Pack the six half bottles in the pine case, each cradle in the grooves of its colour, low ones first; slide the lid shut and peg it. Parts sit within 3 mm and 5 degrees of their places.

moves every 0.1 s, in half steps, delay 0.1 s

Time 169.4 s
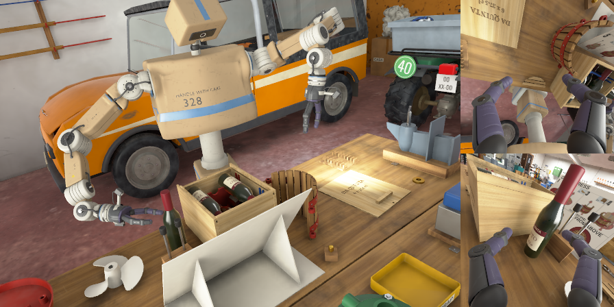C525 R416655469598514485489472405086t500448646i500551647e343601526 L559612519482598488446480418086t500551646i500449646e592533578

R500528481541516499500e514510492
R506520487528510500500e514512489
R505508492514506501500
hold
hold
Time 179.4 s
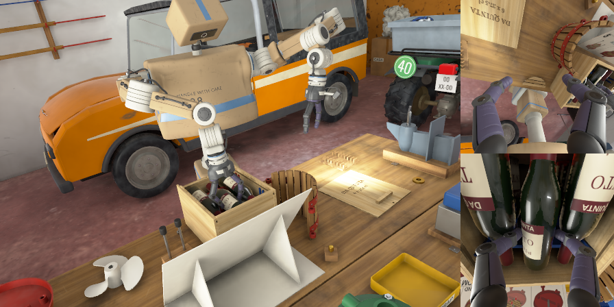C525 R481651477511599495585494553052t500468645i500537647e425558493 L560612520482598488446480419086t500551646i500449646e592533578

Rt500493500
Rt500493500
Rt500492501i500503500
hold
Rt500492501i500504500
Rt500491501
Ri500505500
R492498502 L499500503500498500500t500492500i500507500
R492482502t500491501 L520514514502488499500t500486500i500513500
R492462502502502499500t500490501i500506500 L545532524504476500500
R492444502t500491500i500502500e492460502 L567550534509464499500t500493500i500512500
R493432504t500486499i500504500 L581564538513456499500i500512500
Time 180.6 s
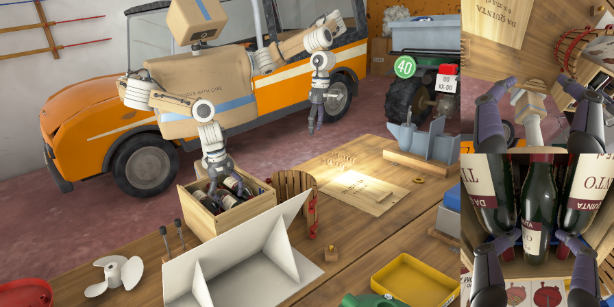C525 R480647477511599495585493553061t500462646i500540646e424555493 L565616522483598488453481414065t500540646i500459646e594536581

R476420503t500487499i500510500 L590572542517450497500t500494500i500507500
R449418505501502502500t500492500 L592572541519448496500t500490498i500512498
R415430506505506504500 L594572540520444495500t500496500i500504500
R390450507508508505500t500501501 L593568538521444492500t500495500
R376458507509510504500 L597568537520442490500t500489498i500515497
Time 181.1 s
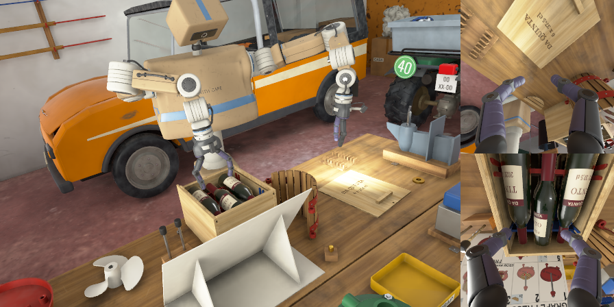C525 R470628478510599496586493551086t500447645i500550646e412542492 L590636533488599497498497400042t500531645i500472645e599548586

R375460505508512502500e393466508 L600566538516442492500t500497500i500500501e502548480
R377460504510514501500e394462522 L601564540511440491500t500490498i500515496e504552484
R375458502511516498500e388474527 L600566543507438489500t500505502i500492502e503556489
R380462497509518492500e384494532 L592562541499440487500t500504501e504554502
R387466491506520487500 L582560540495444487500e503552510
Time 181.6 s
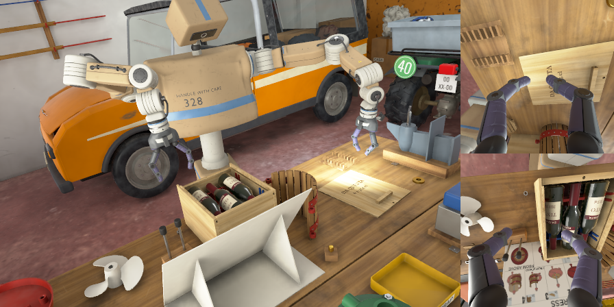C525 R438617478510599502591490539086t500448646i500551646e381534495 L617655544492599507552510415025t500523645i500481644e600560582

R409480489501516486500 L563550532492456486500
R438494490497508488500 L538536521491472489500
R468500493497504495500 L520520509493486492500
hold
R498500501500500500500
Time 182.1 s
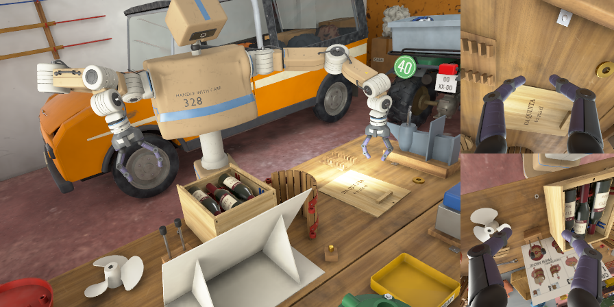C525 R418613475522598501593479529086t500448646i500551646e357537504 L632668552500600500578500438040t500529646i500472647e601569587

R498498501
hold
L497496502
hold
L496496500
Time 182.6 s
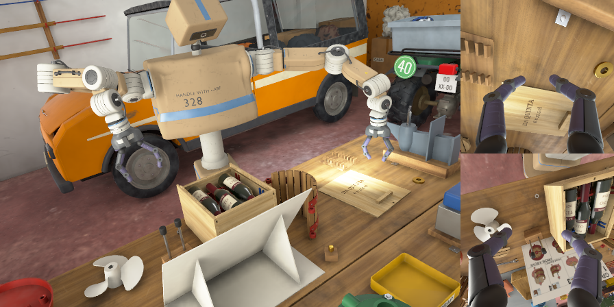C525 R418613475522598501594479529086t500448646i500551646e357537504 L633668551501600500578499438041t500529646i500472647e601569587

L493496500
R498498501
hold
hold
B500500499
B502500490
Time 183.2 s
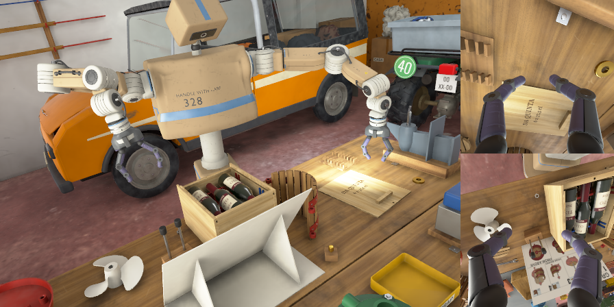C525 R418613475522598501594479529086t500448646i500551646e358537504 L632668551500600500578499438041t500529646i500472647e601569587

B506501473
B509502456
B512502446
B513502441
B512502444
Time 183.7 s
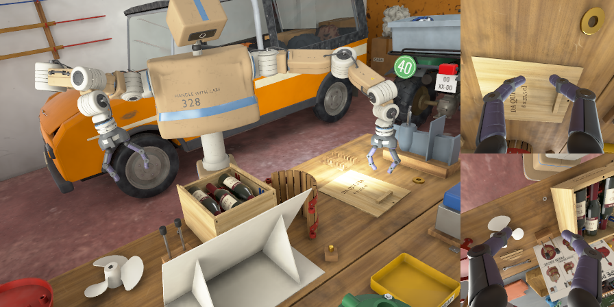C525 R404613478521598498597479515086t500448646i500551646e350537513 L627668523500600500568500427041t500529646i500472647e602569567

B510502452
B507501467
B504500484
hold
hold
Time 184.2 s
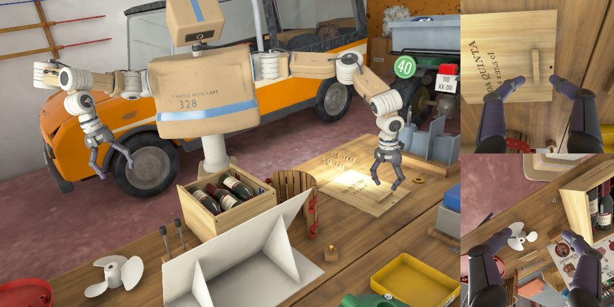C525 R393613482521598495598479503086t500448646i500551646e342537527 L619668499500600500559500419041t500529646i500472647e599569542

L498518504t500496500i500504500 B500500500
L498540504t500492498i500512497
L498542504t500497500i500504500
L498532504500500500500t500489497i500516495
L498526504t500502501i500497501
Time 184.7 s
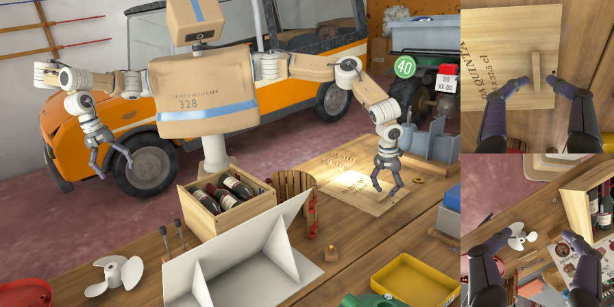C525 R393613482521598495598479502086t500448646i500551646e342537527 L619676499500600500559500419028t500524645i500479646e598573540

L498524504t500502501
L498512504
hold
Li500497501
L498498501t500496500i500503500
hold
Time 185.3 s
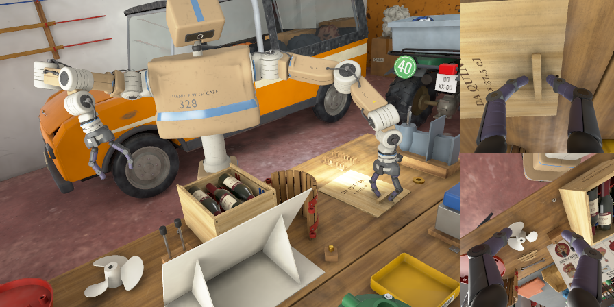C525 R393613482521598495598479503086t500448646i500551646e342537527 L619680499500600500559500419030t500524646i500477646e596576538

Lt500495500i500504500
Lt500496500i500504500
Lt500496500i500504500
Lt500495500i500504500
Lt500495500i500504500
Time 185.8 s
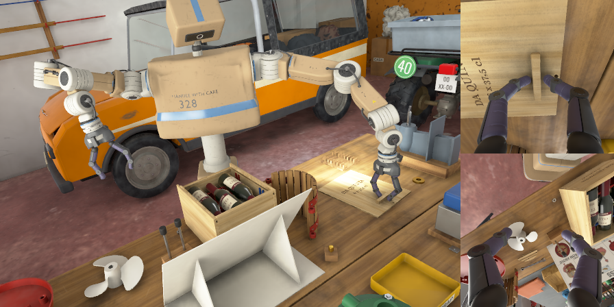C525 R393613482521598495598479503086t500448646i500551646e342537527 L619680499500600500559500419019t500518646i500482646e596576538

Lt500495500i500504500
Lt500495500i500504500
Lt500495500i500501500
Lt500499500
Lt500488494i500518492
Lt500477487i500535480
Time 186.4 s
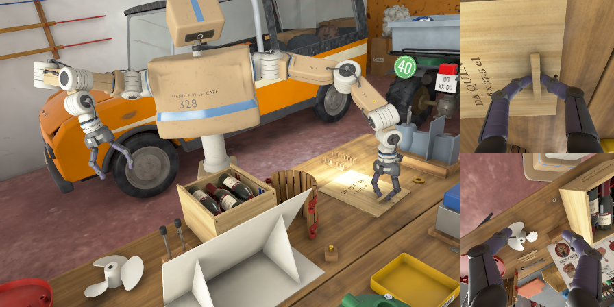C525 R393613482521598495598479503086t500448646i500551646e342537527 L619680499500600499559499419012t500513646i500485647e596576538

Lt500469480i500544469
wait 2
Lt500471482
hold
L499496503
hold
L500494500
hold
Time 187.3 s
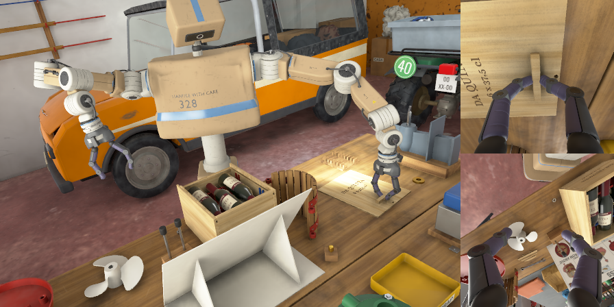C525 R393613482521598495598479503086t500448646i500551646e342537527 L619680499500600500559500419007t500511645i500487645e596577538

L497496502
L498496504
L498484504
L498462504
L495440503
L494418501500502500500
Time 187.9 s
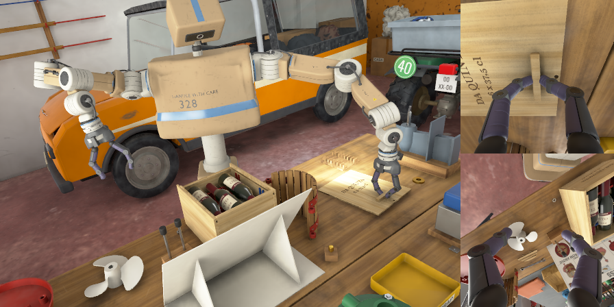C525 R393613482521598495598479503086t500448646i500551646e342537527 L619677499500600500559500419007t500510645i500487646e597574540

L478406494495514503500
L452402482486532508500
L432404476480548510500
L420418476479556508500
L413430475481558507500
